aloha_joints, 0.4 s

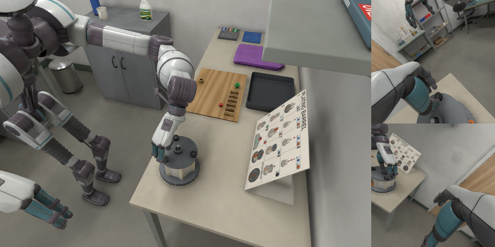R joints 26 66 36 129 72 -98 23, 516 -496 340, 0 0 -100, 100 0 0, 119, tips 21 -14 152, 30 130 154, 6 130 155. L joints 101 18 -73 86 95 -71 -36, 705 -157 181, 0 0 -100, 14 99 0, 27, tips 24 -35 153, 33 -83 155, 9 -81 154. Torso joints 443. Base. Camera 915 -585 844, -20 65 -73, 96 27 -2
[1.765, 0.320, -1.265, 1.505, 1.658, -1.231, -0.624, 0.23, 0.024, -0.035, 0.153, 0.033, -0.083, 0.155, 0.009, -0.081, 0.154, 0.457, 1.151, 0.622, 2.247, 1.265, -1.716, 0.401, 1.00, 0.021, -0.014, 0.152, 0.030, 0.130, 0.154, 0.006, 0.130, 0.155, 0.443, 0.000, 0.000, 0.000]

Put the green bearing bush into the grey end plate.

[1.787, 0.463, -1.233, 1.561, 1.677, -1.236, -0.566, 0.35, 0.021, -0.028, 0.153, 0.033, -0.088, 0.155, 0.009, -0.089, 0.155, 0.456, 1.151, 0.618, 2.247, 1.263, -1.714, 0.401, 1.00, 0.021, -0.014, 0.152, 0.030, 0.130, 0.154, 0.006, 0.130, 0.155, 0.444, 0.000, 0.000, 0.000]
